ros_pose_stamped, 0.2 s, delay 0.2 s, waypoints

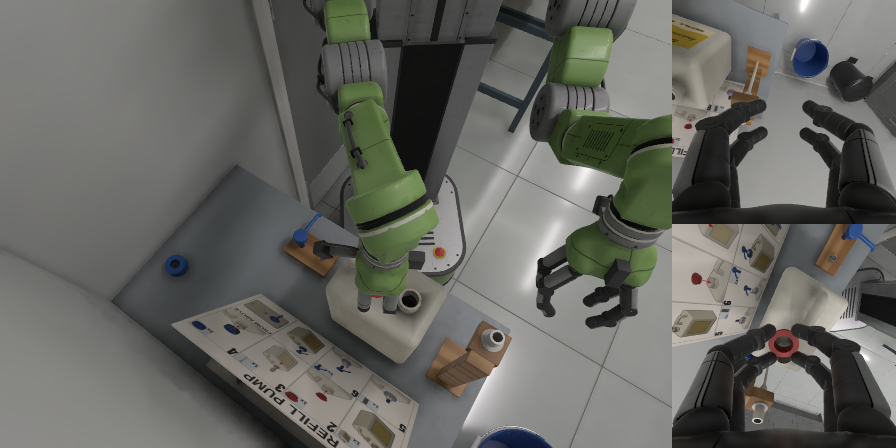R 497 -156 1031, 0 -1 -100, -99 12 0, 16, tips 19 -16 146, 18 16 146, -18 16 146, -18 -17 146. L 542 115 1066, 33 -6 -94, 31 95 5, 40, tips 18 28 147, 18 -28 147, -18 -28 147, -18 28 147. Base. Camera 689 -198 1657, -43 -3 -90, 1 100 -4
right_pose: {position: {x: 0.4967, y: -0.1562, z: 1.0311}, orientation: {x: 0.665, y: -0.747, z: 0.003, w: 0.003}}
right_gripper: {position: 0.0157}
right_thumb: {thumb_x: 0.0187, thumb_y: -0.0157, thumb_z: 0.1463}
right_index: {index_x: 0.0184, index_y: 0.0160, index_z: 0.1463}
right_middle: {middle_x: -0.0184, middle_y: 0.0157, middle_z: 0.1461}
right_ring: {ring_x: -0.0184, ring_y: -0.0170, ring_z: 0.1458}
left_pose: {position: {x: 0.5425, y: 0.1149, z: 1.0655}, orientation: {x: 0.157, y: 0.973, z: -0.002, w: 0.171}}
left_gripper: {position: 0.0395}
left_thumb: {thumb_x: 0.0184, thumb_y: 0.0277, thumb_z: 0.1466}
left_index: {index_x: 0.0184, index_y: -0.0278, index_z: 0.1468}
left_middle: {middle_x: -0.0184, middle_y: -0.0278, middle_z: 0.1468}
left_ring: {ring_x: -0.0184, ring_y: 0.0278, ring_z: 0.1468}
base: {forward: 0.0000, left: 0.0000, turn_left: 0.000}

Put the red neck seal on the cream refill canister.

right_pose: {position: {x: 0.5032, y: -0.1027, z: 1.0378}, orientation: {x: 0.668, y: -0.744, z: 0.002, w: 0.004}}
right_gripper: {position: 0.0010}
right_thumb: {thumb_x: 0.0184, thumb_y: -0.0134, thumb_z: 0.1454}
right_index: {index_x: 0.0184, index_y: 0.0136, index_z: 0.1458}
right_middle: {middle_x: -0.0184, middle_y: 0.0125, middle_z: 0.1449}
right_ring: {ring_x: -0.0184, ring_y: -0.0150, ring_z: 0.1457}
left_pose: {position: {x: 0.5425, y: 0.1150, z: 1.0655}, orientation: {x: 0.157, y: 0.973, z: -0.002, w: 0.171}}
left_gripper: {position: 0.0399}
left_thumb: {thumb_x: 0.0184, thumb_y: 0.0277, thumb_z: 0.1458}
left_index: {index_x: 0.0184, index_y: -0.0278, index_z: 0.1462}
left_middle: {middle_x: -0.0184, middle_y: -0.0278, middle_z: 0.1462}
left_ring: {ring_x: -0.0184, ring_y: 0.0278, ring_z: 0.1462}
